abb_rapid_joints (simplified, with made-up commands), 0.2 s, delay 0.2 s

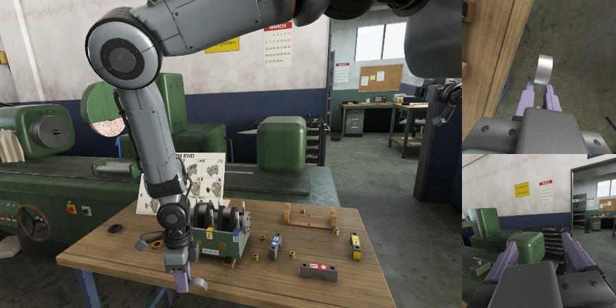R joints 20 54 -64 125 55 -19 23, 535 -207 1333, 97 16 19, 14 -98 10, 80. L joints -21 79 -44 86 -25 -7 -6, 150 577 885, 0 0 -100, -100 1 0, 20. Torso joints 676. Base. Camera -355 418 1370, 96 3 -28, 2 -100 -5
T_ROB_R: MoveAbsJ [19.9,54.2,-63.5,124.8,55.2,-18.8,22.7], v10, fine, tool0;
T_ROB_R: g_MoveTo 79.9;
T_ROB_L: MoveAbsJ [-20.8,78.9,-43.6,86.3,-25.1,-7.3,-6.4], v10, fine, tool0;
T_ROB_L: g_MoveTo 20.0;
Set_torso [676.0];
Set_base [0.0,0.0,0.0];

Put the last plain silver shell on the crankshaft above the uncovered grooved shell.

T_ROB_L: MoveAbsJ [-21.5,81.5,-42.8,89.7,-25.5,-8.0,-1.6], v80, fine, tool0;
T_ROB_L: g_MoveTo 0.0;
Set_base [-0.1,-0.4,0.0];
